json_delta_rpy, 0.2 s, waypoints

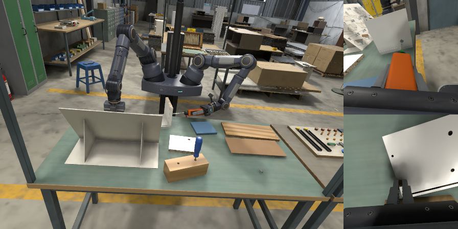R 523 -340 36, 0 0 -100, -1 100 0, 6. L 369 147 48, 24 -93 -27, -93 -14 -34, 42. Base. Camera 1531 -94 682, -87 7 -49, 2 99 11

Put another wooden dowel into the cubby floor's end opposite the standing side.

{"right": {"position": {"x": 0.0, "y": 0.1, "z": 0.0}, "rotation": {"roll": -0.3, "pitch": -0.3, "yaw": 0.1}, "grip": 0.15}, "left": {"position": {"x": -0.1, "y": 0.0, "z": 0.3}, "rotation": {"roll": 0.5, "pitch": -0.5, "yaw": -0.3}, "grip": 0.29}}
